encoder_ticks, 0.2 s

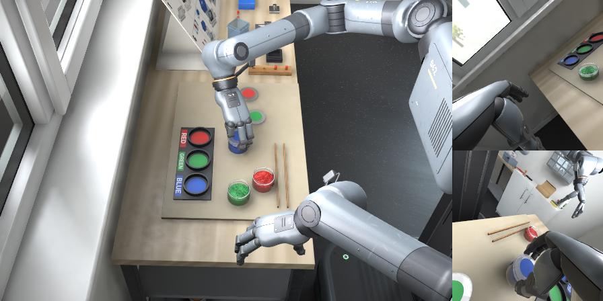R joints 40 55 -38 97 103 -83 -72, 521 -179 818, 0 2 -100, -33 94 2, 52, tips 16 13 124, 27 81 125, 6 82 124, -13 40 60. L joints 54 98 -57 129 -114 53 -127, 470 219 911, 1 0 -100, -100 9 -1, 96, tips 17 13 122, 29 -106 123, 6 -107 125, -18 -107 121. Torso joints 589. Camera 565 736 1818, -1 -65 -76, -100 1 0
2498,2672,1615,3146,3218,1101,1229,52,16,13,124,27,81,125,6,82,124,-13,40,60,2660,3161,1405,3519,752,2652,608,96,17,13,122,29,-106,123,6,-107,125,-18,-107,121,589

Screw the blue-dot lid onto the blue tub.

2401,2741,1644,3274,3117,1295,1520,38,19,42,117,26,65,123,6,66,121,-13,41,57,2660,3158,1405,3516,752,2653,607,96,17,13,122,29,-106,123,6,-107,125,-18,-107,121,589
